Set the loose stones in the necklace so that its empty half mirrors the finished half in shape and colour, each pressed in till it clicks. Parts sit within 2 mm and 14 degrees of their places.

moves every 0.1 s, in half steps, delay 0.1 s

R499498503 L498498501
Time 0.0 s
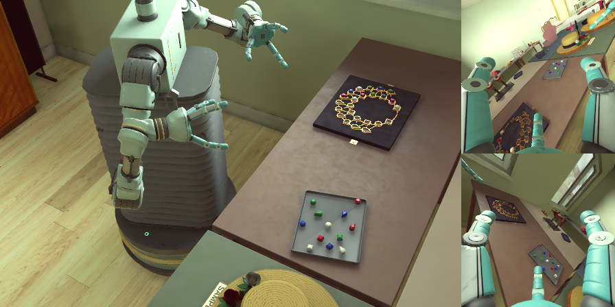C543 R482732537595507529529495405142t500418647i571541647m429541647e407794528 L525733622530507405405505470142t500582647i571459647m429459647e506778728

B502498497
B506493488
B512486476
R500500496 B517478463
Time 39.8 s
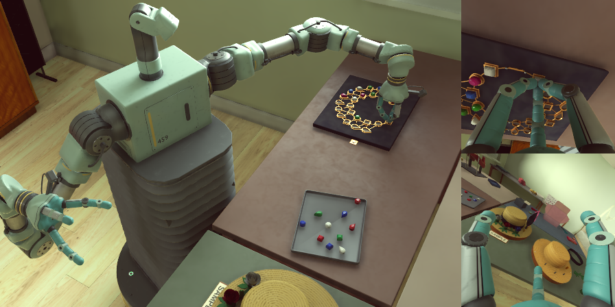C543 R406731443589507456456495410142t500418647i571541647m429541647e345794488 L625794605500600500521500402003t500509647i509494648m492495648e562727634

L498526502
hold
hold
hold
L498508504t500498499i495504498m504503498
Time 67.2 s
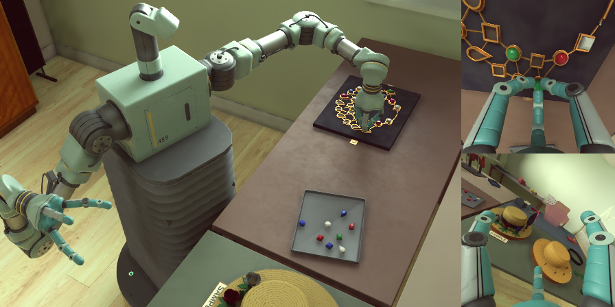C543 R406731443589507456456495410142t500418647i571541647m429541647e345794488 L603795596500600500599500513011t500513646i512493646m488493646e554727646

hold
L498498500500492500500
L498500500500484500500
L498500500500484500500
L498500500500488500500
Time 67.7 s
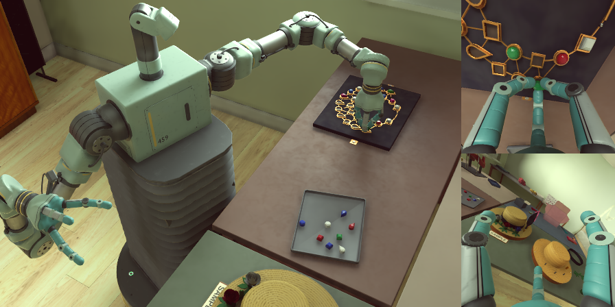C543 R406731443589507456456495410142t500418647i571541647m429541647e345794488 L603795596500600500598500518011t500513646i512493646m488493646e554727646

L498502500
L498504500
L498504500
L500502500
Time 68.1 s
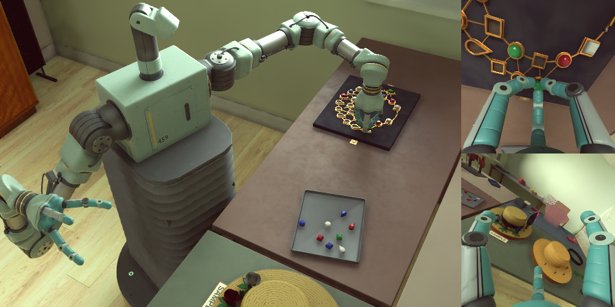C543 R406731443589507456456495410142t500418647i571541647m429541647e345794488 L603796596500600500597500523011t500513646i512493646m488493646e554727645

hold
hold
Lt500496498i494502498m506505497
L498496500t500498499i498501499m502502499
Lt500501500i501500500m499500500
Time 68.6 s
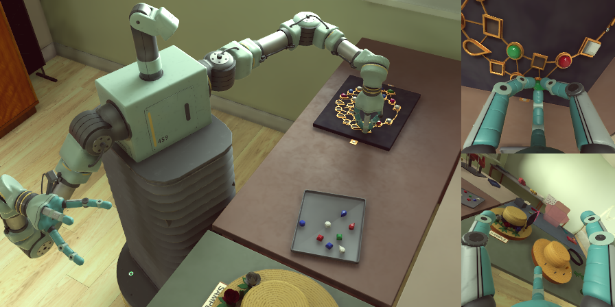C543 R406731443589507456456495410142t500418647i571541647m429541647e345794488 L604796596500600500597500523011t500513646i512493646m488493646e554727645

Lt500502500i502499500m498499500
L498496500t500503500i503498500m497498500
L498494500t500503500
Li502498500
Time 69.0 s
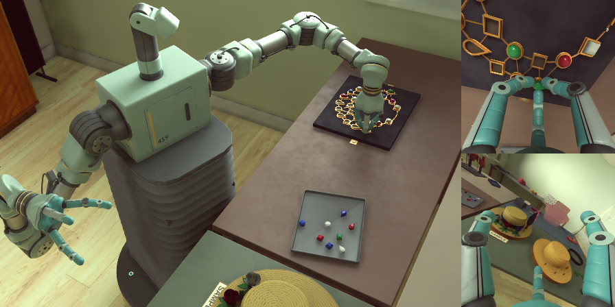C543 R406731443589507456456495410142t500418647i571541647m429541647e345794488 L604796596500600500597500523017t500516646i515493646m485492647e554727645

L498492500i502498500
L498482500i501499500
L498472500
L498476502t500501500i499500500
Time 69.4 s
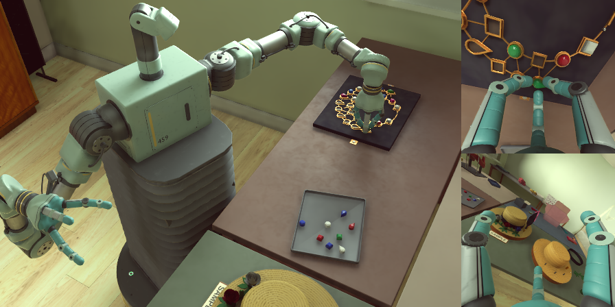C543 R406731443589507456456495410142t500418647i571541647m429541647e345794488 L604794596500600500597500523020t500518647i517491646m484491647e554727645

hold
Lt500501500i500500501
L498496500t500501500
hold
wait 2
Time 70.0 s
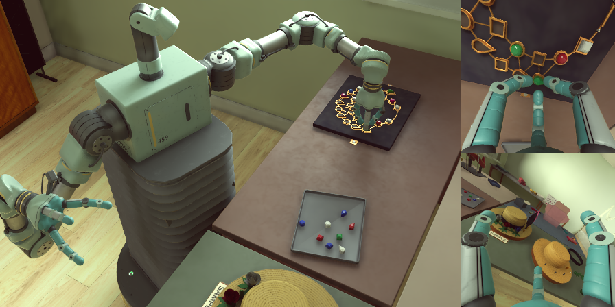C543 R406731443589507456456495410142t500418647i571541647m429541647e345794488 L604792596500600500597500523021t500519647i517491647m484491647e554726646

L498498500t500495500i495503500m505502500
L498500498
L498502498t500495500i494503499m505502500
Lt500495500i494503499m505503500
L498500500t500495500i495503500m505503500
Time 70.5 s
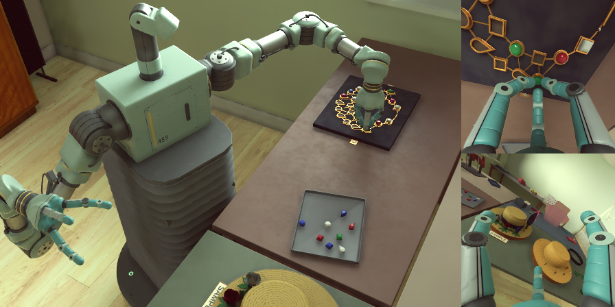C543 R406731443589507456456495410142t500418647i571541647m429541647e345794488 L604793596500600500597500523011t500514647i511494647m489493647e554726645

L498500500t500495500i496502500m505503500
L498502500t500495500i495503500m505503500
L498504500t500495500m504503500
L498510500t500497498i495503497m505503497
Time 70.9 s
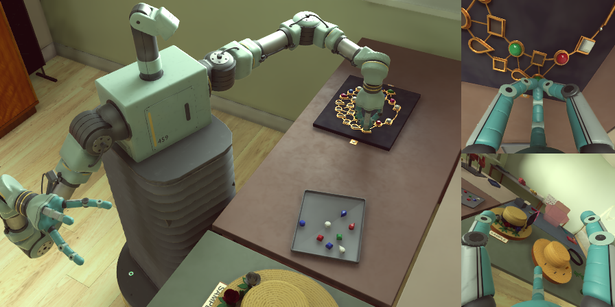C543 R406731443589507456456495410142t500418647i571541647m429541647e345794488 L604794596500600500597500523001t500508647i507496648m493496648e554726645

L498518500t500495496i491505494m508505494
L500526500
L500532500t500494497
hold
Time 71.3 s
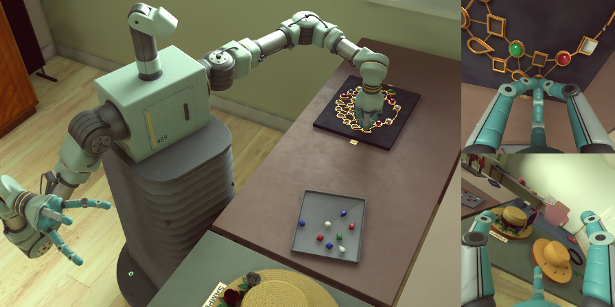C543 R406732443589507456456495410142t500418647i571541647m429541647e345794488 L603794596500600500597500523001t500509646i508496646m493496647e554726645

Li491504496
L502530500502502502500
hold
hold
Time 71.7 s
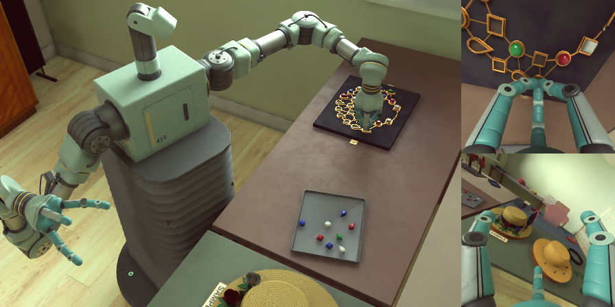C543 R405732443589507456456495410142t500418647i571541647m429541647e345794488 L603794596501600500597499523001t500509646i508496646m493496646e554727645

L502514500m508504496
L502500500t500498499i496501498m504502498
L502494500t500506500i504497500m495497500
L500490498t500512500i510494500m489494500
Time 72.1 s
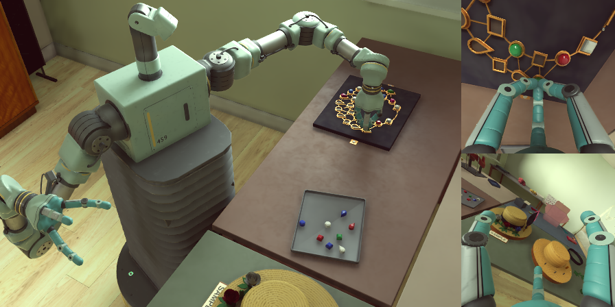C543 R406732443589507455456495410142t500418647i571541647m429541647e345794488 L603794596500600501597500523001t500509646i508496646m493496647e555727645

L497482494498504500500t500513500i510494500m488493500
L491476489498508500500t500507500
L485472471500518500500
L477474448500526498500
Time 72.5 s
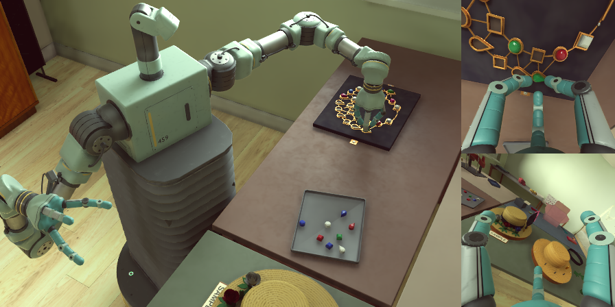C543 R406731443589507455456495410142t500418647i571541647m429541647e345794488 L603792594500600500598500520025t500521646i518490646m482490646e555726645

L467478421500532500500
L459484403500532500500
L454490390500534500500
L452494386500534500500
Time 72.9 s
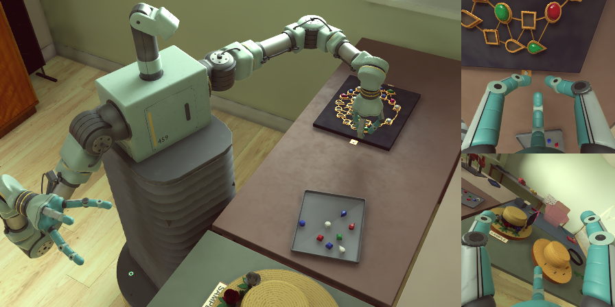C543 R406731443589507455456495410142t500418647i571541647m429541647e345794488 L597789580500600500600500500027t500521646i519489646m481489646e558727640

L450496386500534500500
L450496386500534500500
L452498386500534500500
L452498384498534500500e536504404
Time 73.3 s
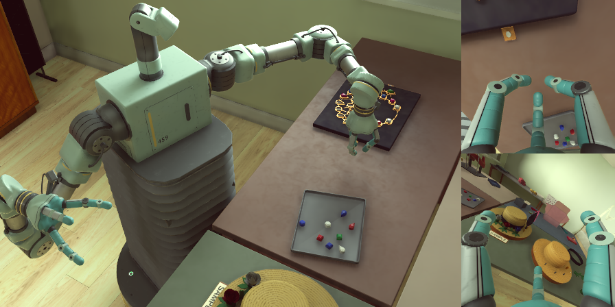C543 R406731443589507455456495410142t500418647i571541647m429541647e345794488 L589788559500600501598500479027t500521646i519489646m481489646e565729627

L452498384498532500500
L450496384500532500500
L450496386500534500500
L452496386500534500500
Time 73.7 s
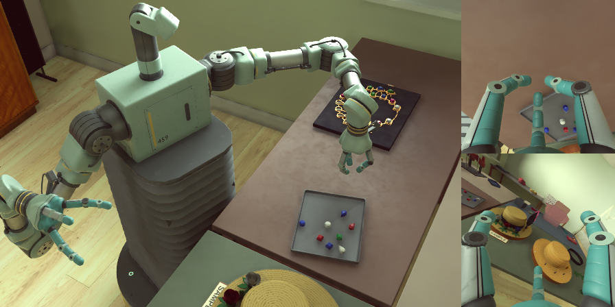C543 R406731443589507455456495410142t500418647i571541647m429541647e345794488 L580788537500600501591500459027t500521646i519489646m481489646e571730609

L452498386498534500500
L452498386498532500500
L452498386498532500500
L452498386500534500500
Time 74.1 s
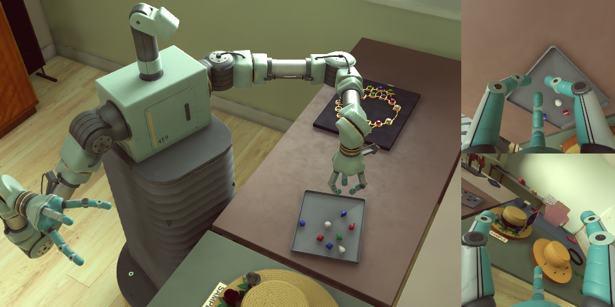C543 R406731443589507455456495410142t500418647i571541647m429541647e345794488 L571788516500600500580500440027t500521646i519489646m481489646e573731589

L450498386500534500500
L450498386500534500500
L452502390498532500500
L454508394498534500500
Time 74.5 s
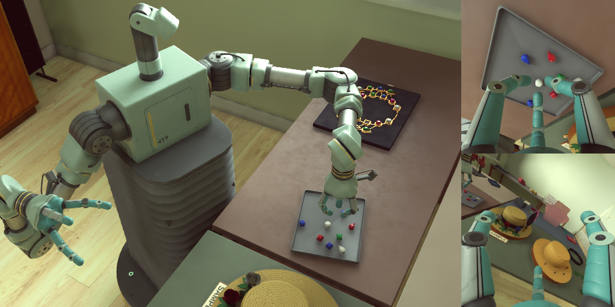C543 R406732442589507455456495410142t500418647i571541647m429541647e345794488 L562788495500600501566501425027t500521646i519489646m481489646e571730567

L462514409498532500500
L469516426498532500500
L480516454498524500500
L488514475498516500500
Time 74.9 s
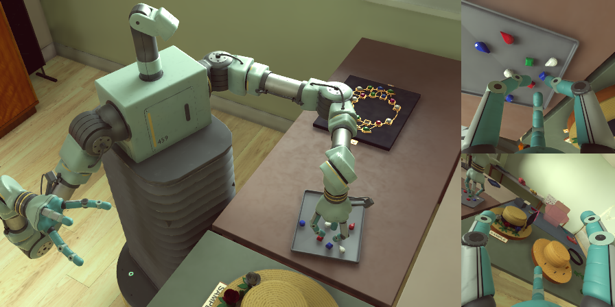C543 R406732442589507455456495410142t500418647i571541647m429541647e345794488 L556791480500600501551501414027t500521646i519489646m481489646e564730550

L495512492
L498508500
L500504502500500498500
hold
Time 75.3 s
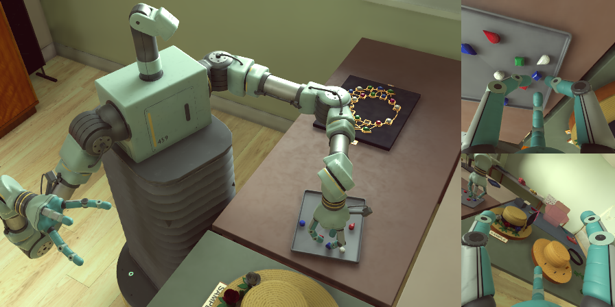C543 R406732442589507456456495410142t500418647i571541647m429541647e345794488 L555794476500600500545500411027t500521646i519489646m481489646e563732546

hold
L500496504
hold
hold
